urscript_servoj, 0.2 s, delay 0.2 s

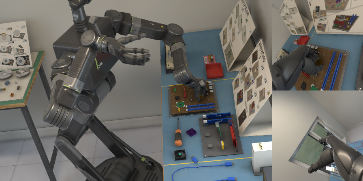R joints 93 62 -43 130 -140 89 -32, 457 -268 651, 87 49 1, 49 -87 -5, 96, tips 15 -12 123, 21 106 124, 4 106 125, -13 107 122, -28 104 102. L joints 61 31 -85 95 38 -108 135, 457 210 46, 0 -1 -100, -28 -96 1, 11, tips 16 -28 124, 15 -65 125, 7 -43 74, -10 -40 65, -22 -39 59. Torso joints 356. Base. Camera 1125 -1438 1435, -43 68 -59, 89 43 -16
servoj([1.6225, 1.0781, -0.7508, 2.2610, -2.4512, 1.5598, -0.5642]) # right
rq_move(0) # right
set_thumb([0.015, -0.012, 0.123]) # right
set_index([0.021, 0.106, 0.124]) # right
set_middle([0.004, 0.106, 0.125]) # right
set_ring([-0.013, 0.107, 0.122]) # right
set_little([-0.028, 0.104, 0.102]) # right
servoj([1.0585, 0.5473, -1.4798, 1.6529, 0.6715, -1.8930, 2.3618]) # left
rq_move(227) # left
set_thumb([0.016, -0.028, 0.124]) # left
set_index([0.015, -0.065, 0.125]) # left
set_middle([0.007, -0.043, 0.074]) # left
set_ring([-0.010, -0.040, 0.065]) # left
set_little([-0.022, -0.039, 0.059]) # left
set_torso([0.356])
set_base([0.000, 0.000, 0.0000])

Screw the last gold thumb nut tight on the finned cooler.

servoj([1.6246, 1.0771, -0.7505, 2.2592, -2.4501, 1.5606, -0.5657]) # right
servoj([1.1451, 0.7892, -1.6779, 1.9108, 0.4731, -1.3924, 1.8103]) # left
rq_move(255) # left
set_thumb([0.016, -0.043, 0.120]) # left
set_index([0.018, -0.051, 0.121]) # left
set_middle([0.007, -0.043, 0.069]) # left
set_ring([-0.010, -0.040, 0.060]) # left
set_little([-0.021, -0.040, 0.055]) # left
set_base([0.000, 0.000, -0.0003])
